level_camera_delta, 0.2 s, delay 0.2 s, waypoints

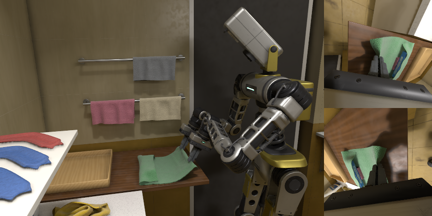R 97 499 1186, -48 88 -8, 86 48 15, 3. L 125 496 1024, -48 87 -8, -86 -49 -15, 3. Base. Camera 571, -1 23 97, 100 3 0

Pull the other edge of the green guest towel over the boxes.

R461438494497500515497 L461438493497500514497 B501500500
